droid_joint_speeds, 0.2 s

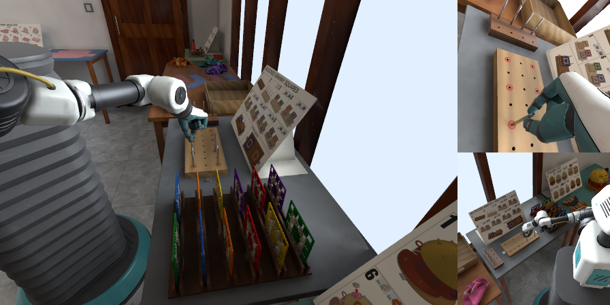R joints -23 46 110 43 -40 -2, 361 -384 85, 7 2 -100, 96 27 7, 0, tips 15 37 125, 16 58 125, 7 45 64, -10 42 58, -22 41 52. Torso joints 444. Base. Camera -79 -847 445, 68 48 -56, 59 -81 3

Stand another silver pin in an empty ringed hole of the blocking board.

[-0.01, 0.01, 0.01, -0.01, 0.01, 0.01, 0.91, 0.000, -0.024, 0.000, -0.002, 0.010, 0.000, 0.000, 0.005, 0.018, 0.002, 0.002, 0.007, -0.002, -0.005, 0.011, 0.000, 0.000, 0.000, 0.00]
